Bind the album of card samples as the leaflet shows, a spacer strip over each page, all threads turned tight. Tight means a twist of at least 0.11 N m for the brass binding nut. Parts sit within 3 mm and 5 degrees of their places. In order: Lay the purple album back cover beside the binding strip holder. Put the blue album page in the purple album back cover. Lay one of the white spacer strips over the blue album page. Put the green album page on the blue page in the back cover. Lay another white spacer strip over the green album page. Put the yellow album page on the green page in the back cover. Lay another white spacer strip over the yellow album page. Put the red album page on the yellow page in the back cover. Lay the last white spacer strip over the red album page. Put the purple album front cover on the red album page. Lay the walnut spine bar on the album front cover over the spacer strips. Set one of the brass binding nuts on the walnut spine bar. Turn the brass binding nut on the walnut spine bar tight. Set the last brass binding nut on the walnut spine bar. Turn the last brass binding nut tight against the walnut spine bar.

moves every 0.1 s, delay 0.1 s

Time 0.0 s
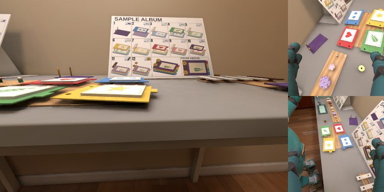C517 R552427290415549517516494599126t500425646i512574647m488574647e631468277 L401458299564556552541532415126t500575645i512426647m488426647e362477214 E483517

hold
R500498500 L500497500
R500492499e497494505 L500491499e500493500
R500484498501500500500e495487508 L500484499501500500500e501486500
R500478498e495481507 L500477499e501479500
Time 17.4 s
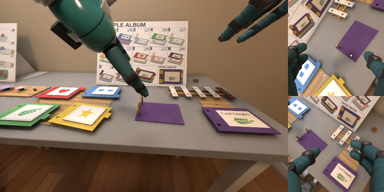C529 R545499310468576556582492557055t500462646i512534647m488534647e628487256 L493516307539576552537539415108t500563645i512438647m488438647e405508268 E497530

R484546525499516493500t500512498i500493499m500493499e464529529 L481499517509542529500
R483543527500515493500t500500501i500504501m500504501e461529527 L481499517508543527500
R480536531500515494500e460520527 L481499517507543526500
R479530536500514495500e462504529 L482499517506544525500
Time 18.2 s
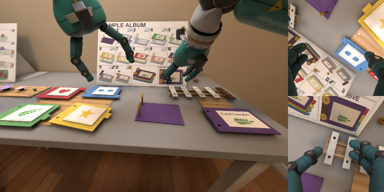C530 R530530336504580560595479522049t500466646i512532647m488532647e597500279 L476516321524592530410532472109t500564645i512438647m488437647e396480273 E497530

L482500516501549518500
R500501500 L483503516500549516500
L484508514499549514500
L487513513498550513500
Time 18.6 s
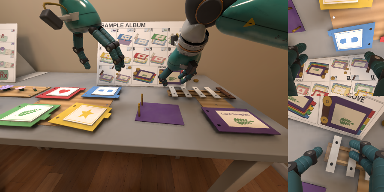C529 R529533339505580560595478521050t500466646i512532647m488532647e595502280 L467518329514598516414504550109t500564645i512438647m488437647e399473276 E497530

L488517512497551512500
L488518511496549510500
L488518511496545508500
L488518511496539506500
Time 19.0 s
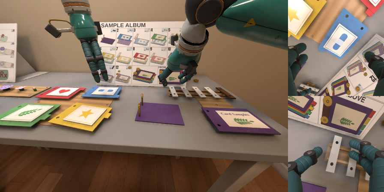C529 R529533338505580560595479521050t500466646i512532647m488532647e595502279 L462524334506600506462497593109t500564645i512438647m488437647e404474279 E497530

L489518510497528504500
L491518508498518502500
L495514505499509501500
L498509502
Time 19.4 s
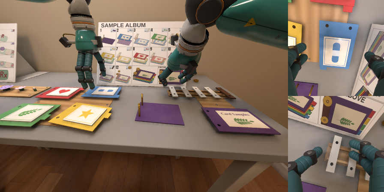C529 R529533338505580560595479521050t500466646i512532647m488532647e595502279 L457532338500600499506501600109t500564645i512438647m488437647e408476281 E497530

L500504500
hold
hold
R500501500 L500501500
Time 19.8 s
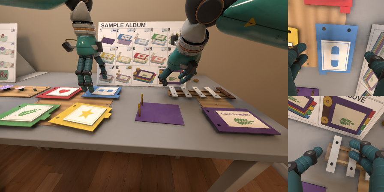C529 R529533338505580560595479521050t500466646i512532647m488532647e595502279 L456534338500600499508501600109t500564645i512438647m488437647e409477281 E497530

R501506501 L501506499
R501511501499499500500 L503511499
R501515501 L504515499500500499500
R501515501500499500500 L503516499
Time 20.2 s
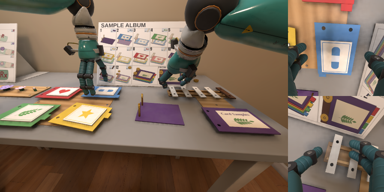C529 R529536339504580560595479522050t500466646i512532647m488532647e595502279 L457538338500600499508501600109t500564645i512438647m488437647e409478281 E497530

R501513500 L501514498
R500509500 L501510499
R500505500 L501506500
hold
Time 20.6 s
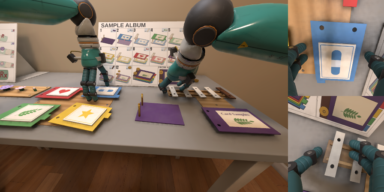C529 R529541339504580560595479522050t500466646i512532647m488532647e596505277 L458543338501600499508501600109t500564645i512438647m488437647e409482281 E497530

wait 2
R500501500t500508500i500491500m500491500 L499500500t500488500i500509500m500508500
Rt500512500i500488500m500488500 L499499500t500485500i500512500m500512500
Rt500512500i500487500m500487500 L499499500i500512500m500512500
Rt500512500i500487500m500487500 Li500512500m500512500
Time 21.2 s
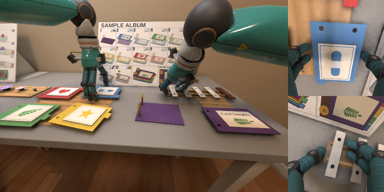C529 R529542339504580560595479522030t500476646i512522647m488522647e596505277 L458543338501600499508501600088t500552645i512447646m488447647e409482280 E497530

Rt500504500i500498500m500498500 Lt500507500i500501500m500500501
Rt500505499i500496499m500496499 Lt500503501i500502501m500501501
Rt500501500i500496500m500496500 Lm500499500
Rt500503499i500496499m500496499 Lt500496500i500505500m500505499
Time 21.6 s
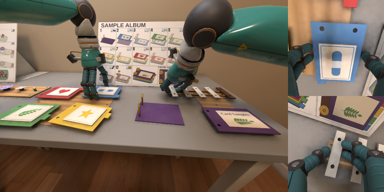C529 R529542339504580560595479522019t500481645i512517647m488517647e596505277 L457543338501600499508501600091t500556646i512449647m488448647e409482280 E497530

R501500500t500505499i500496499m500496499 Lt500496500i500505500
Lt500496500i500506500m500505500
Rt500504499 Lt500494500m500504500
hold
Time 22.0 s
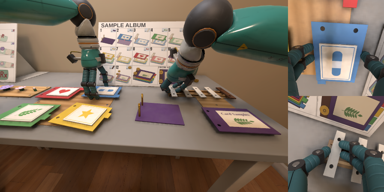C529 R529542339504580560595479522015t500481646i512513646m488514646e596505277 L457543338501600499508501600087t500555646i512451647m488451646e409482280 E497530

R501499500
R501495500t500505498 L500495500t500495500i500505500m500504500
R501489500i500499500m500497499 L502490499
R503479497 L507482496501500500500
R507472493t500502500 L514476492
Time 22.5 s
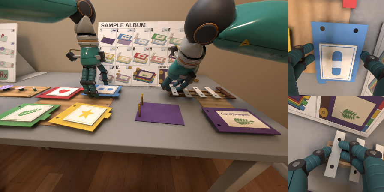C530 R530538339504580560595479522013t500483645i512512646m488515646e597503278 L458540337501600499508501600087t500555645i512451647m488451646e409480281 E497530

R516470486500501500500 L524473487500501500500e505485505
R523475478500502500500e524484493 L533477482
R529483472499502500500m500496499e532480487 L539485478
R531489471499502500500e533483482 L541492477500501500500
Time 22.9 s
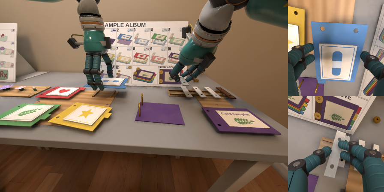C530 R540529327505580560595479521014t500483646i512512646m488515646e607499271 L471532326501600500509500600087t500555645i512452647m488451646e415477277 E497530

R526495476 L542499476
R517498484 L543501476500502500500
R508499492 L543500477
L542500476
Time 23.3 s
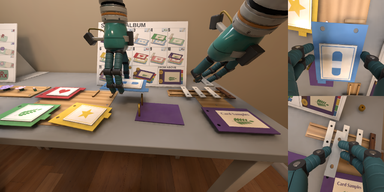C529 R547524322505580560596479520014t500483646i512512646m488515647e615492270 L486529321500600500511500599087t500555645i512452647m488451646e420476285 E497530

L542500476499501499500
L540501477
L531505482500501500500
L521509488
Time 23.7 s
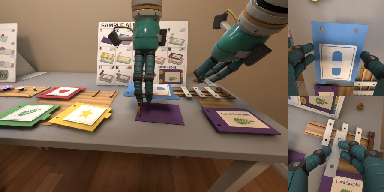C529 R548524322506580559596479520014t500483646i512512646m488515647e615492269 L504529311501600499512501599087t500555645i512452647m488451646e433477288 E497530

L510509495
L503508499
hold
hold
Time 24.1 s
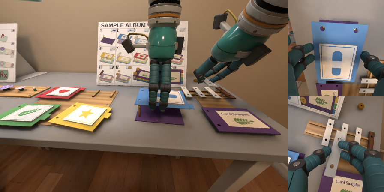C529 R547524322506580559596479520014t500483646i512512646m488515647e615492269 L510533308501600499513501599087t500555645i512452647m488451646e437480288 E497530

hold
L499502500
L498505500
L498505501
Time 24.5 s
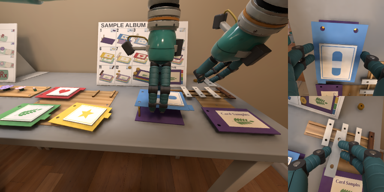C529 R548524322506580559596479520014t500483646i512512646m488515647e615492269 L510534308501600499513501599087t500555645i512452647m488451646e437480288 E497530

L499505501
L500507500
L501510499
L500514500
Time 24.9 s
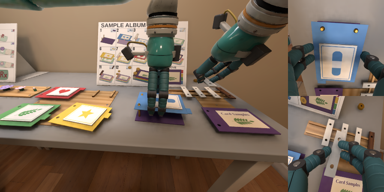C529 R548524322506580559596479520014t500483646i512512646m488515647e615492269 L510536308501600499513501599087t500555645i512452647m488451646e437481287 E497530

L500517500
L500516500
L500512500
L500506500
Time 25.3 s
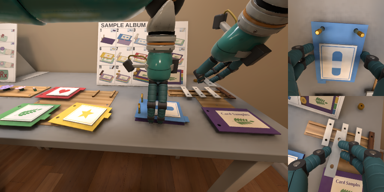C529 R548524322506580559596479520014t500483646i512512646m488515647e615492269 L510543308501600499513501599087t500555645i512452647m488451646e437485287 E497530

hold
hold
Lt500496501i500503500m500503500
L500499500t500499500i500501500m500501500
Lt500501500i500499500m500499500
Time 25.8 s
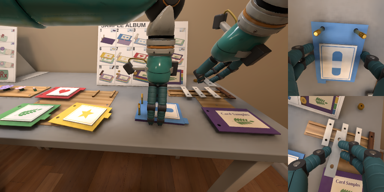C529 R548524322506580559596479520014t500483646i512512646m488515647e615492269 L510544308501600499513501599087t500555645i512451647m488451646e437486287 E497530

Lt500502500i500498500m500498500
Lt500503500i500496500m500496500
L500498500t500504500i500495500m500495500
L500492500t500510500i500487500m500487500
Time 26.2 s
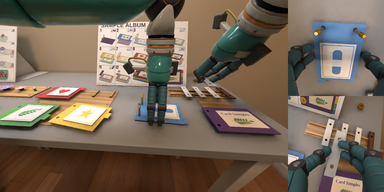C529 R548524322506580559596479520014t500483646i512512646m488515647e615492269 L510544308501600499513501599092t500558645i512449647m488449646e437485287 E497530

L500486500t500509500i500486500m500486500
L500477500t500508500
R499500500 L498471500t500503500
R493500499 L490472500
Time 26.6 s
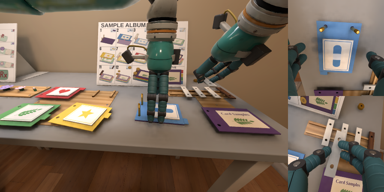C529 R548524322506580559596479520014t500483646i512512646m488515647e615492269 L510536308501600500513500599116t500568645i512435647m488435647e437482287 E497530

R485501497 L478480499t500499500
R474501494e480499519 L464489499500499500500e465492497
R465501493e473490526 L452497499
R462502492e469486527 L447500498
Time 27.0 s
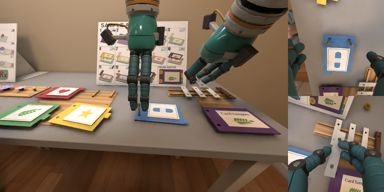C529 R537525320506580559596479520014t500483646i512512646m488515647e606491277 L495528307501600500512500599116t500567645i512434647m488434647e422477286 E497530

R462502492e467485526 L447500498500499501500
R463502491e465484524 L448500498
R463503491e464483522 L448500497499499500500
R463502492e462481520 L448500498499499500500
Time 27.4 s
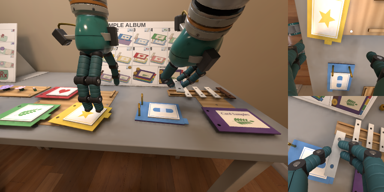C529 R520526316506580560596479519014t500483646i512512646m488515647e591484288 L472528306501600500511500599116t500567645i512434647m488434647e402476278 E497530

R463503492e461480518 L448501498
R463502492e459479515 L448500498500499501500
R464502492e460479511 L448500498500498501500
R470506493e466484507 L448503498
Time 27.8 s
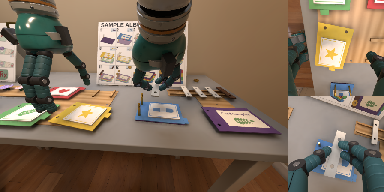C530 R506526313506580560596479519014t500483646i512512646m488515647e578477293 L451528305500600500509500600116t500567645i512434647m488434647e389474269 E497530

R478509495e475495504 L449507497
R489510498 L450512498500499500500
R496508500 L452515498
R500505500 L457517498500499501500
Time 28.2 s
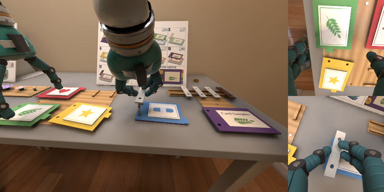C530 R501531306506580559596479519014t500483646i512512646m488515647e570476289 L432534299501600499508501600116t500567645i512434647m488434647e379473249 E497530

L464517498
L477514499
L490509500
L498505500
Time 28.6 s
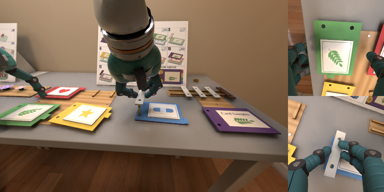C529 R498531311505580559596479519014t500483646i512512646m488515647e566475295 L416539304500600499507501600116t500567645i512434647m488434647e370471245 E497530

hold
hold
hold
R499500500 L501506500500500499500t500491500i500508500m500508500
R499501500500501500500 L501512500t500488500i500511500m500512500
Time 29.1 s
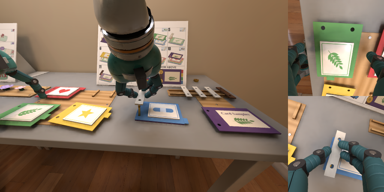C529 R498531311505580559596479519014t500483646i512512646m488515647e566475295 L416540304500600500507500600116t500567645i512434647m488434647e370472245 E497530

R499501500 L500510500t500489500i500511500m500512500
L500504500t500493500i500511500m500512500
Lt500495500i500511500m500512500
Lt500496500i500511500m500505500
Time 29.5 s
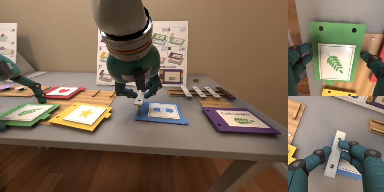C529 R498531311506580559596479519014t500483646i512512646m488515647e566475295 L416543304501600499507500600090t500555646i512448647m488449647e370473245 E497530

Lt500504500i500499500m500501500
Lt500500501i500499500m500501500
hold
Lt500494500i500506500m500507500
hold
Lt500495500m500507500
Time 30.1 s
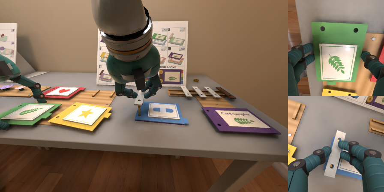C529 R498531311506580559596479519014t500483646i512512646m488515647e566475295 L416543304501600499507500600087t500556646i512452647m488453647e370473245 E497530

Lt500494500
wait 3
R500503500
R500506500500499500500
R500507500
R500508500
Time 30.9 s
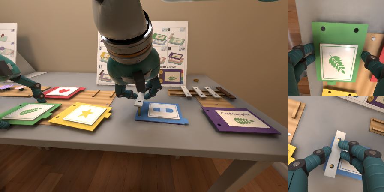C529 R498533311506580559596479519014t500483646i512512646m488515647e566476295 L416543304501600499507501600087t500556645i512452647m488453647e370473245 E497530

R499512500
R500514500
R500512500
R500509500
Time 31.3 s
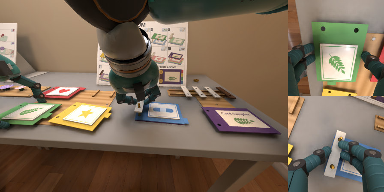C529 R497537311506580559596479519014t500483646i512512646m488515647e565479295 L416543304501600499507501600087t500556645i512452647m488453647e370473245 E497530

R500505500
hold
hold
L500495500
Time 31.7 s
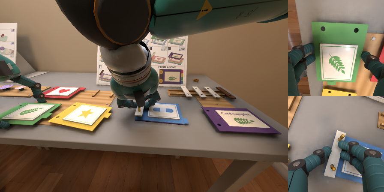C529 R497540311505580559596479519014t500483646i512512646m488515647e565480294 L416543304501600499507500600087t500556645i512452647m488453647e370473245 E497530

R500499500t500501500m500499500 L503488500
Rt500499500i500501500m500501500 L512481501
R500498500t500498500i500503500m500502500 L524476502
R500493500t500496500i500504500m500504500 L537476502
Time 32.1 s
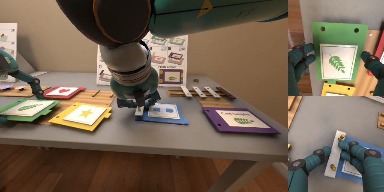C529 R497540311505580559596479519014t500482646i512512646m488515647e565480295 L418538304501600500507500600087t500556645i512452647m488453647e371472246 E497530

R500487500t500495500i500505500m500505500 L545478502500501500500e518498527
R501478500t500489500i500514501m500512500 L550485502e523501531
R503471501t500487500i500517501m500515500 L552491502500501499500e527505533
R512475503m500512500 L553498502499502499500
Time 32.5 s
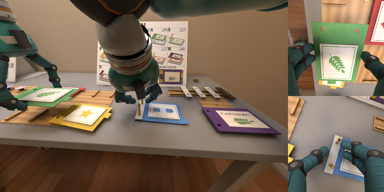C529 R497534311505580559596479520026t500476646i512518646m488521647e566477295 L437529305501600500508500600087t500556645i512452647m488453647e378472258 E497530

R524481505i500509500 L553500503
R537489508i500504500 L554500503500501500500
R546496509500499500500 L554500502501501500500
R550499509 L554501502
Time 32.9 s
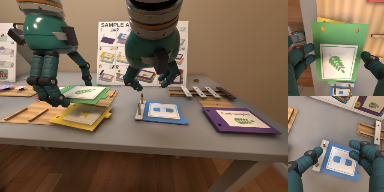C530 R514526308505580559596479520049t500466646i512532647m488533647e586471287 L467530300501600499510501599086t500556645i512452647m488453647e401477270 E497530

R551498509 L554501502500501500500
R550498509 L554501502500502500500
R550499510 L554500502
R550499510500499500500 L553500502500501499500
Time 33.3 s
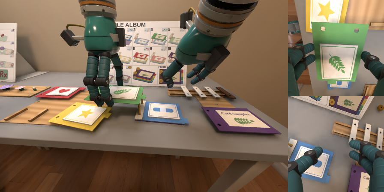C529 R530524317505580560596479521050t500466646i512533647m488533647e601467285 L484529307500600499512501599086t500556645i512452647m488453647e413478283 E497530

R547498509 L551501502
R536499507 L543504501
R523500504 L531508500500501500500
R511500502 L515509501
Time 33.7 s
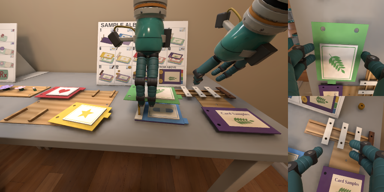C529 R550524321504580560595479521050t500466646i512533647m488533647e620462269 L507530307501600499513501599086t500556645i512452647m488453647e436479288 E497530

L504508501
L500505500501500499500
hold
hold
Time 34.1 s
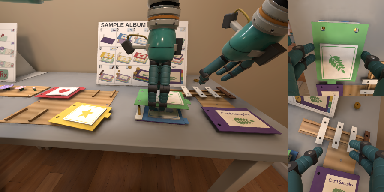C529 R552524322504580560595479521050t500466646i512533647m488533647e621462269 L510533307501600499514500599086t500556645i512452647m488453647e437480288 E497530

L500504500
L500509500
L500511500
L500511500
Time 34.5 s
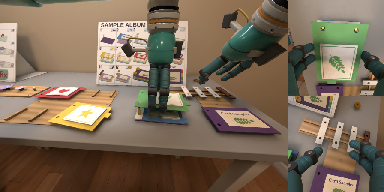C529 R552524322504580560595479521050t500466646i512533647m488533647e620462269 L510535307501600500514500599086t500556645i512452647m488453647e437481288 E497530

L500514500
L500516500
L500517500t500495500i500508499m500504500
L500511501t500496500i500506500
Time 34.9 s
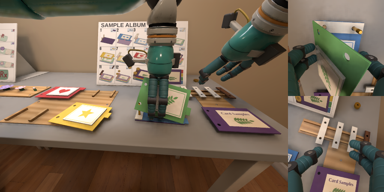C529 R552524322504580560595479521050t500466646i512533647m488533647e620462269 L510542308501600499514500599077t500551646i512455647m488458646e437485287 E497530

L500506500t500496500m500505500
Lt500496500i500504500m500506500
Lt500496500i500504500m500506500
L500500501t500495500i500504500m500506500
